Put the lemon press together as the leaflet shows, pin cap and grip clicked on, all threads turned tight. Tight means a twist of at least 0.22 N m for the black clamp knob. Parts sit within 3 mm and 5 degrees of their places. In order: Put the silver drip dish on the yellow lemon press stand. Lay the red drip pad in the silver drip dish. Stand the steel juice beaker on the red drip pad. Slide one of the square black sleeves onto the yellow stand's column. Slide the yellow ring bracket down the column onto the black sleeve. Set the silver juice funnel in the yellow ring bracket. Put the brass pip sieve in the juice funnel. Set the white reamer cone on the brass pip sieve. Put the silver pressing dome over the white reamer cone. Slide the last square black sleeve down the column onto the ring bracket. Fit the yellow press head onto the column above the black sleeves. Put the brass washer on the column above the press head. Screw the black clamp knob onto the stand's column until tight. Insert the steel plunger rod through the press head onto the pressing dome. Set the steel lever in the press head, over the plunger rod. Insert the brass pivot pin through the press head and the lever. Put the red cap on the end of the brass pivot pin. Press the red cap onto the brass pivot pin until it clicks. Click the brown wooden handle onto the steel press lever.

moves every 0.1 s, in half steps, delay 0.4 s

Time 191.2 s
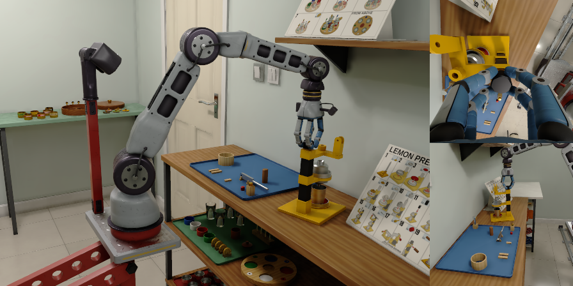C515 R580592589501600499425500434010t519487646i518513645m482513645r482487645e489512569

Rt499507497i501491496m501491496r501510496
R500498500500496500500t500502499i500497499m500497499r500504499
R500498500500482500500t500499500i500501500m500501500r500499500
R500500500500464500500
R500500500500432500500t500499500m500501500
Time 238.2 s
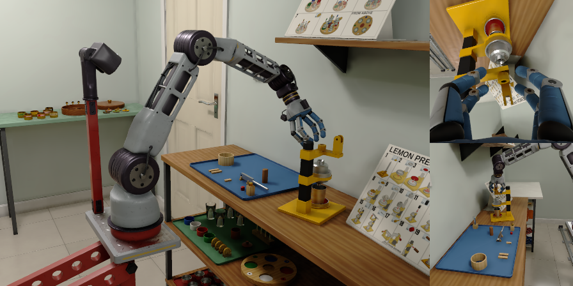C515 R590593613547580461574489566049t518467647i518533647m482532647r482468647e485514588

R508516539458448506500
R508518541458448506500
R508518539456450507500
R506518540456450507500
R503520539454450506500
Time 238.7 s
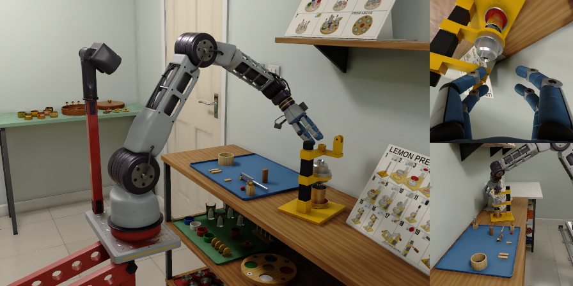C515 R593597623561570463534519592049t518467647i518533647m482532647r482468647e486516593

R503520537452452506500
R501520537451454504500
R501522537449456505500
R501524537449456503500
R500522535449456503500
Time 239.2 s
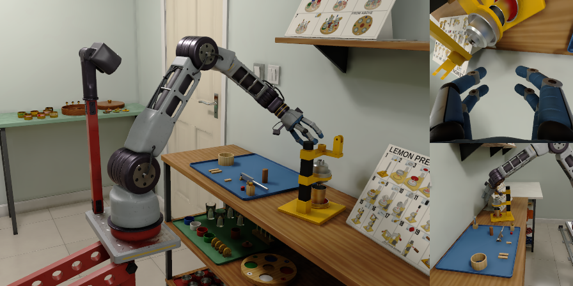C515 R595601633572561467492555583049t518467647i518533647m482532647r482468647e486519599

R499522532449458503500
R497524532446458502500
R499526532446460500500
R499524532446460500500
R499526530443462499500
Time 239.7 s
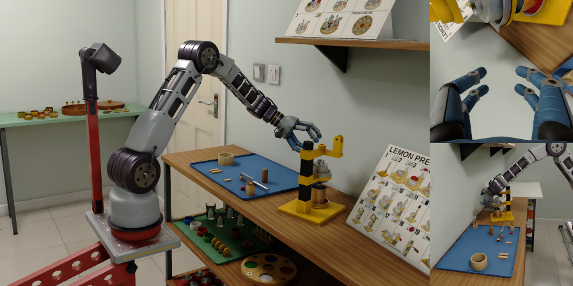C515 R596606642582551473463583542049t518467647i518533647m482532647r482468647e487523604

R498524528443462499500
R498526528443464497500
R499522525444464496500
R499526525442464495500
R501524525441464493500
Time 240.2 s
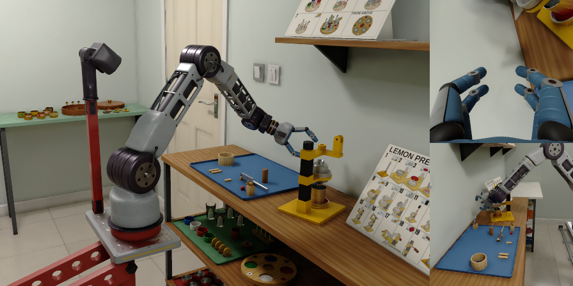C515 R596611649589542480456590491049t518467647i518533647m482532647r482468647e489527610

R499524525443466492500
R501522523443466490500
R501522523443468490500
R503522522442468488500
R502522520442468488500
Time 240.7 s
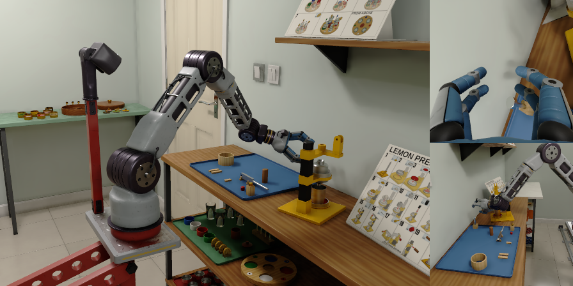C515 R596618657595530492473569433049t518467647i518533647m482532647r482468647e491531614

R504520520443470486500
R503514516452474487500
R502512514464480490500
R502504506479488494500
hold
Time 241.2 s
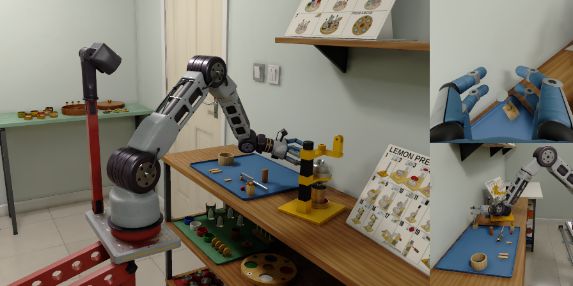C515 R596624663597522507501527404049t518467647i518533647m482532647r482468647e494536616

R500500500
hold
hold
R501512502t500504500i500496500m500496500r500503500
R501524502t500505500i500495500m500495500r500505500
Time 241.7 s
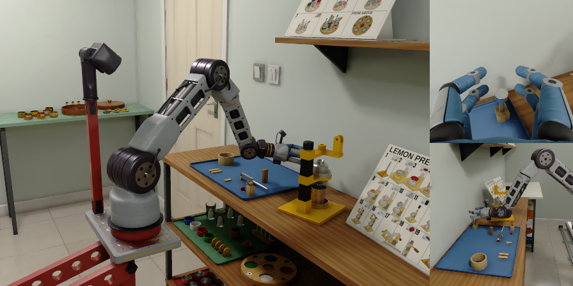C515 R597626666597518516516500401049t518467647i518533647m482532647r482468647e497538617

R501528502t500505500i500495500m500495500r500505500
R500520500t500505500i500495500m500495500r500505500
R500510500t500505500i500495500m500495500r500505500
Rt500505500i500495500m500495500r500505500
Rt500505500i500495500m500495500r500505500
Rt500505500i500495500m500495500r500505500
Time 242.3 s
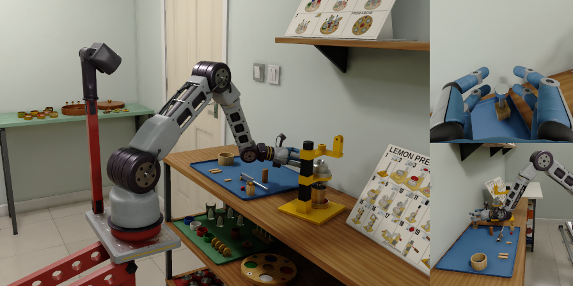C515 R597630666597518516516500401039t518472647i518528647m482528647r482472647e498540618

Rt500505500i500495500m500495500r500505500
Rt500505500i500495500m500494500r500505500
Rt500505500i500495500m500500499r500500499
Rt500505500i500494500m500500499r500500499
Rt500505500i500494500
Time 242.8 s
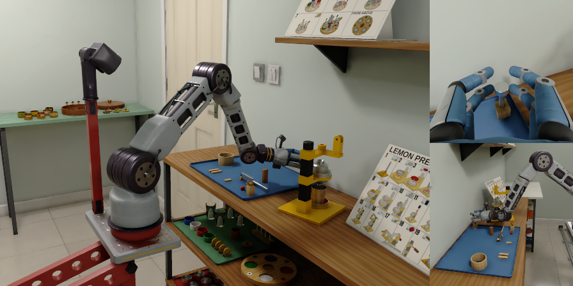C515 R597631666597518516516500401024t518481647i518520647m482521647r482479647e498541619

Rt500505500i500494500
Rt500505500i500494500r500500501
Rt500505500i500494500r500500501
Rt500505500i500494500r500501500
Rt500503498i500495497m500494498r500506498
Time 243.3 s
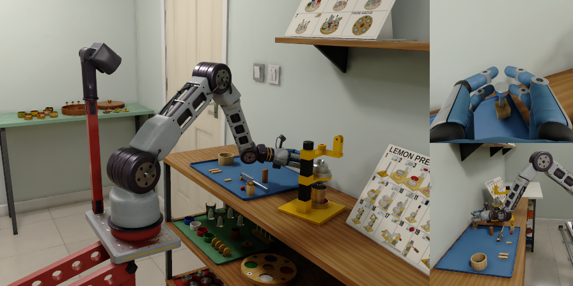C515 R597631666597518516516500401008t518489647i518512647m482521647r482479646e498541619

Rt500507496i500489494m500487496r500513495
Rt500501498i500497497m500495499r500505498
hold
hold
hold
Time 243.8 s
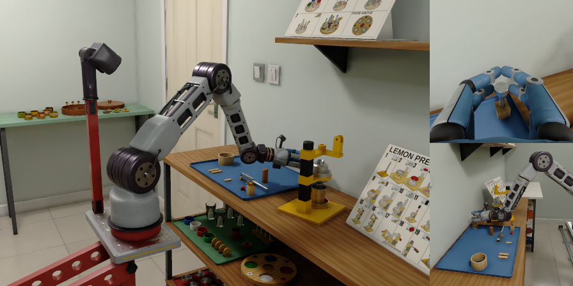C515 R597631666597518516516500401000t518494647i518507647m482520646r482479647e498541619

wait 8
R500496500
R500490500
R500476500
R500464500
R500456500
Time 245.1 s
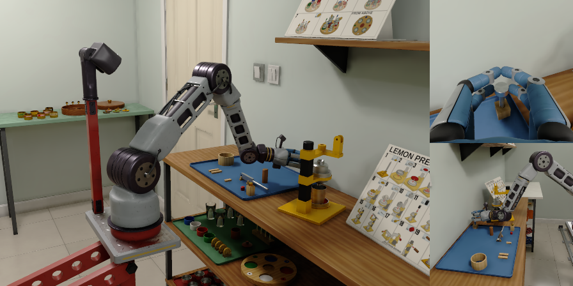C515 R597631666597518516516500401000t518493646i518507646m482520647r482480646e498541619

R499456498
R500446485500504500500
R501434470500510500500
R502416445501518498500
R502408424501522496500
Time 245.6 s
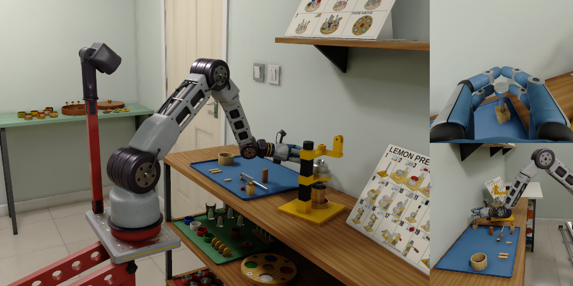C515 R597624666597518516516500401000t518493646i518507646m482520647r482480646e496537616

R502404410503526495500
R502406403503528495500
R502408403503530497500
R501408401503530497500
R501410401503530495500
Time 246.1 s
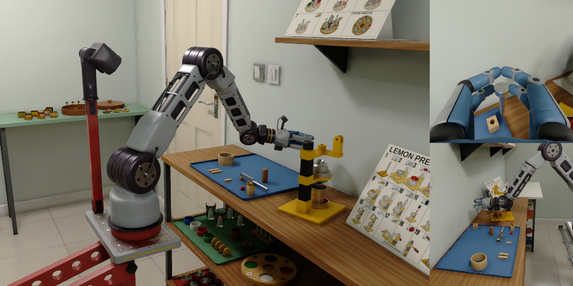C515 R597607656598516506506500400000t518493646i518507646m482520647r482480646e490526608

R499412400503530495500
R498418398502530499500
R495426401501530502500
R495452416498524507500
R495476435495518512500
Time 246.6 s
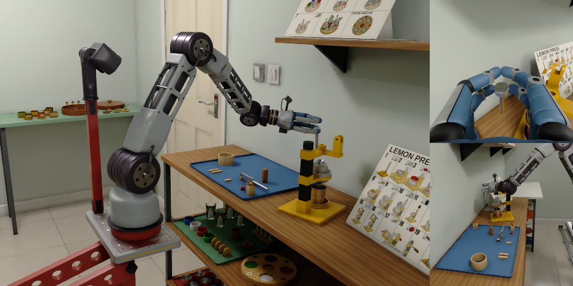C515 R597586634598513485485503401000t518493646i518507646m482520647r482480646e481515595

R497492461497510509500
R498498486497506505500
R500502500
hold
hold
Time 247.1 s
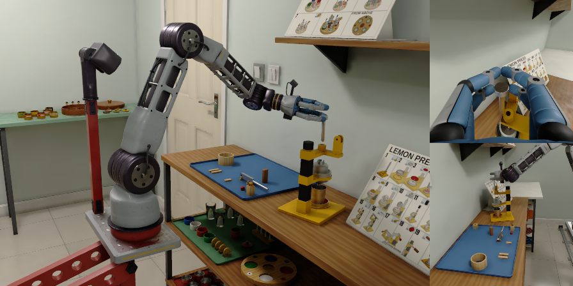C515 R596569608591516462462501408000t518493646i518507646m482520647r482480646e474509584

hold
hold
hold
hold
hold
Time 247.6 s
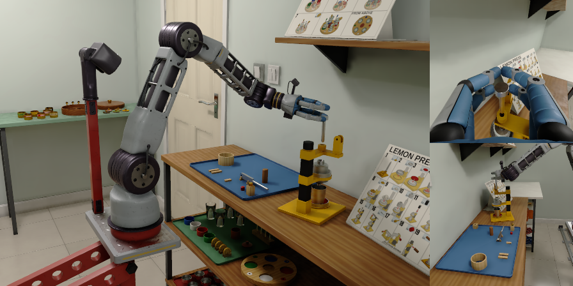C515 R596569607590518460459499409000t518493646i518507646m482520647r482480646e474508584

hold
hold
hold
hold
hold
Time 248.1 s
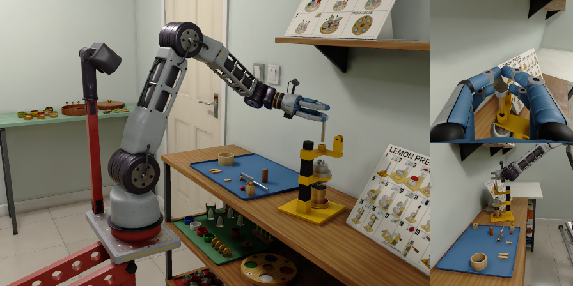C515 R596569607590518460459499409000t518493646i518507646m482520647r482480646e474508584

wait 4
R500506500501500502500
R500512500
R500514500501498502500
R500512500
R500510500
R501512502
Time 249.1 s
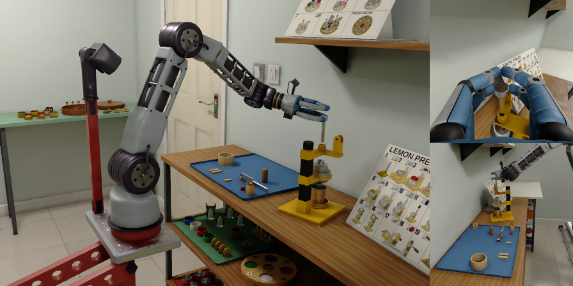C515 R596570607590518460459499409000t518493646i518507646m482520647r482480646e474508584

R500506500
R500502500
hold
hold
hold
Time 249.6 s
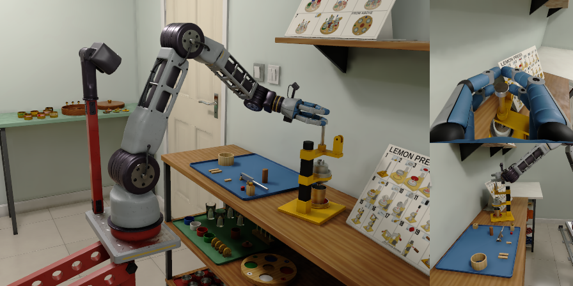C515 R596573607590519461460499408000t518493646i518507646m482520647r482480646e475509585

R500518500
R500538500
R500552500
R500550500
R500548500
R500542500
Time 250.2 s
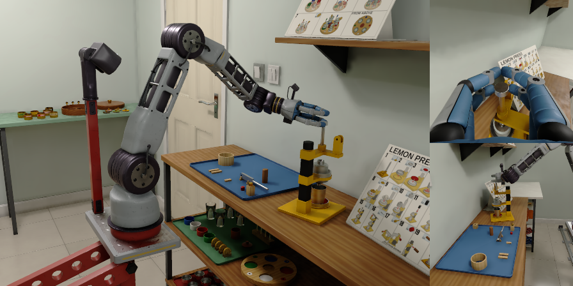C515 R596575607590519461460499408000t518493646i518507646m482520647r482480646e476509585

R500532500
R500520500
hold
R500502500
hold
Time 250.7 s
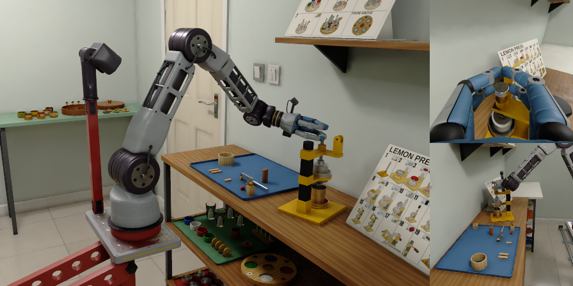C515 R596587607590519461460499408000t518493646i518507646m482520647r482480646e481513589

hold
hold
Rt500501499i500498499r500504499
Rt500493501i500506501m500500499r500500499
Rt500484501i500516501m500505500r500495500
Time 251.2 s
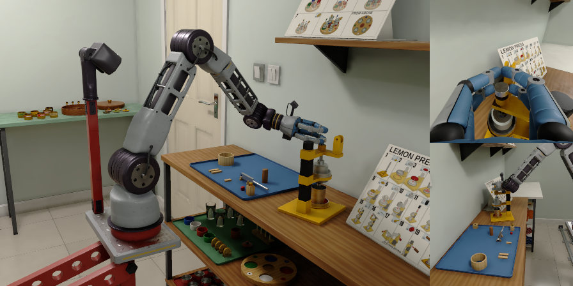C515 R596589607590519461460499408000t518493646i518507646m482520647r482480646e483514590

Rt500481501i500520501m500508500r500493501
Rt500486500r500493501
Ri500509500
R496500501r500498500
R489498503
R480496508
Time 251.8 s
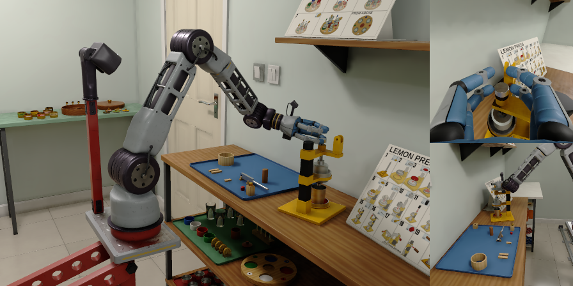C515 R596588607590519461460499408025t518479647i518519647m482524646r482476646e482514590

R474494512
R480496510
hold
hold
hold
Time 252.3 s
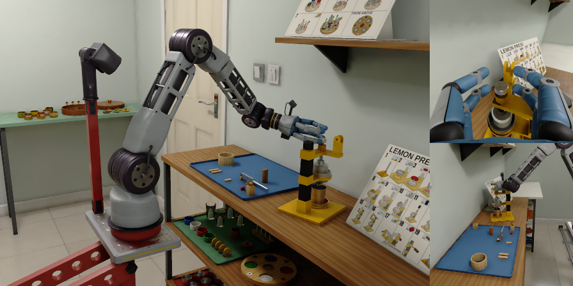C515 R594588607590519461460499408040t518472646i518528647m482528647r482472647e481513590

R484518517508506506500t500503500i500497500m500496500r500504500
R467538537517510514500t500505500i500495500m500495500r500505500
R447558560525514520500i500495500m500495500r500505500
R437568567528518525500i500496499m500496499r500504499
R430576578532522528500t500509497i500486496m500486496r500514496
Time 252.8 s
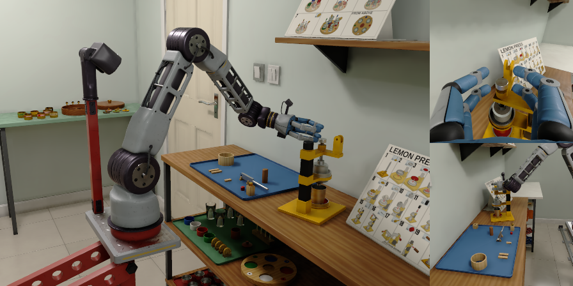C515 R591588609590519461460499408040t518472646i518528647m482528647r482472647e480512590

R426576579532522530500t500501500i500498500m500498500r500502500
R424578582530524531500t500507499i500491498m500491498r500509498
R424574580528524531500t500497502i500506502m500506502r500494502
R426576581528524531500
R426572579526524532500
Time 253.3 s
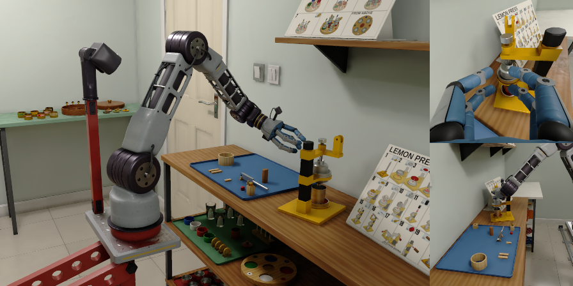C515 R576604625578545455446511417020t518481645i518517645m482517645r482483645e478515598

R424574582524524532500
R424572582523524535500
R428570578523524533500
R435568574520522532500
R448558562516518526500
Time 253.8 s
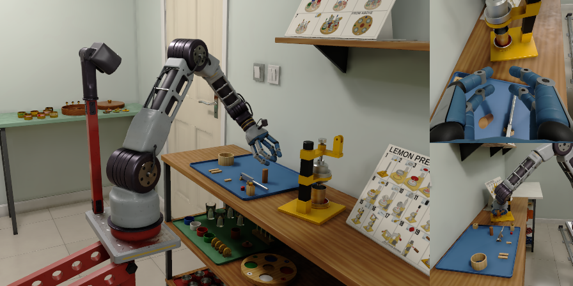C515 R557623645553572456427513433027t518479647i518522646m482521646r482479647e478521610

R464544547513514521500
R482524524508508512500
R494510508
hold
hold
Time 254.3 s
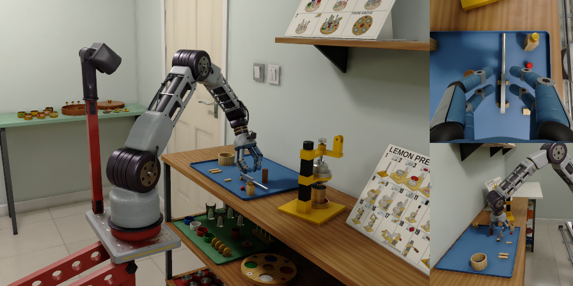C515 R540640663525589462414503449028t518479647i518522647m482522647r482478647e481531621

hold
hold
R499524498t500503500i500498500m500498500r500502500
R499544498t500506500i500495500m500495500r500505500
R499546498t500506500r500505500
R500528500500502500500t500506500i500495500m500495500r500505500
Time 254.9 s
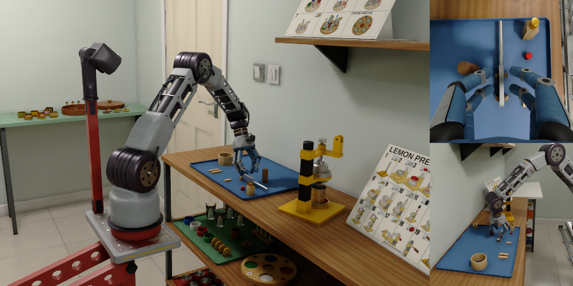C515 R538642665521591463413501451028t518479647i518522647m482522647r482478647e482533623

Rt500506500i500495500m500495500r500505500
Rt500506500i500495500m500495500r500505500
R500500500t500506500i500495500m500495500r500505500
Rt500500499i500495500m500495500r500505500
Ri500499500m500495500r500505500
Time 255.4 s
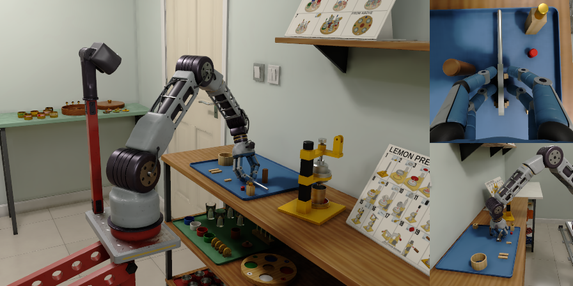C515 R538650665521591463413500451016t518485647i518517647m482517647r482483647e483536625

Rt500505498i500496498m500497498r500504498
Rt500512496i500490495m500490495r500511494
Rt500516494i500483492m500483492r500518491
Rt500516493i500480491m500481491r500519491
R500498500
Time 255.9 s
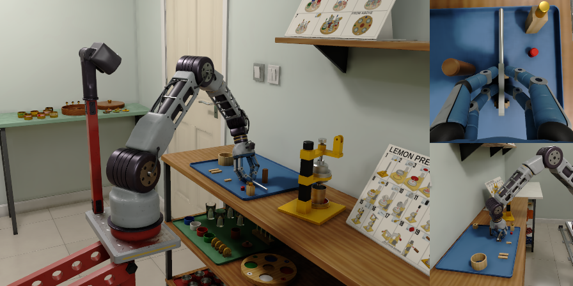C515 R538650665521591463412501452008t518489647i518512647m482511647r482489648e484536625

R500492500
R500482500
R498470501
R505458496502508499500
R515444489508524498500
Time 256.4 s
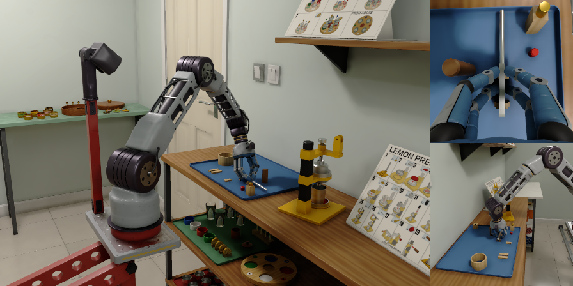C515 R539650665521591463412500452004t518492647i518512646m482510646r482490646e484536625

R531436478511542497500
R539434471516556497500
R546440467516564497500
R549442462516566499500
R548446460515566500500
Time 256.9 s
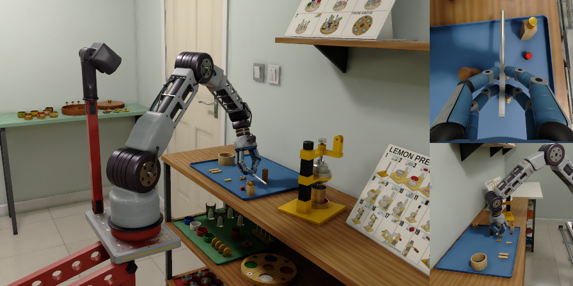C515 R540641664518592464408503461004t518492647i518512646m482510646r482490646e483533622

R550446460513568502500
R550446460511568503500
R552446457512568505500
R549446456512566505500
R551446453511566507500
